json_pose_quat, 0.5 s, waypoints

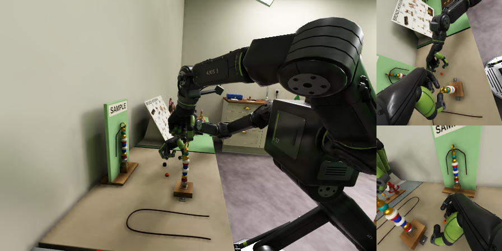R 509 -69 76, -8 77 -64, 99 10 0, 25, tips 16 19 107, 16 75 108, 6 44 74, -10 40 66, -22 39 60. L 466 32 195, -9 27 -96, -34 90 28, 4, tips 18 -33 107, 18 -61 108, 6 -43 74, -10 -40 66, -22 -39 59. Base. Camera 494 584 408, -5 -96 -26, -100 4 6
{"right": {"position": [0.509, -0.069, 0.076], "rotation": [0.316, -0.605, -0.672, -0.287], "gripper": 0.025, "thumb": [0.016, 0.019, 0.107], "index": [0.016, 0.075, 0.108], "middle": [0.006, 0.044, 0.074], "ring": [-0.010, 0.040, 0.066], "little": [-0.022, 0.039, 0.060]}, "left": {"position": [0.466, 0.032, 0.195], "rotation": [0.022, 0.178, -0.974, -0.142], "gripper": 0.004, "thumb": [0.018, -0.033, 0.107], "index": [0.018, -0.061, 0.108], "middle": [0.006, -0.043, 0.074], "ring": [-0.010, -0.040, 0.066], "little": [-0.022, -0.039, 0.059]}, "base": [0.000, 0.000, 0.000]}

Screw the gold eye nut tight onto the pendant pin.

{"left": {"position": [0.464, 0.033, 0.195], "rotation": [0.052, 0.388, -0.911, -0.131], "little": [-0.021, -0.039, 0.059]}}
